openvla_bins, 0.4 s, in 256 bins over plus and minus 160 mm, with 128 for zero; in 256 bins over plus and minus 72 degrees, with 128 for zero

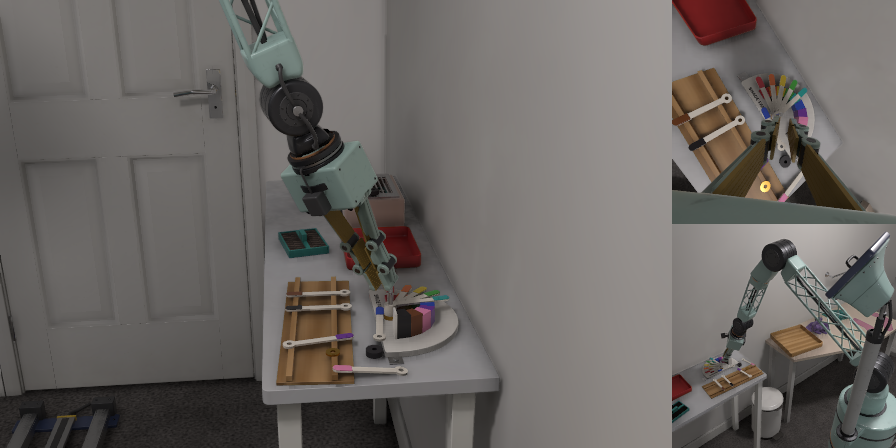R 75 86 1319, 42 80 43, 76 -5 -65, 18. Base. Camera 649, -2 -94 -35

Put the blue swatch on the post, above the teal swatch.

128 145 132 116 102 135 25 128 128 128
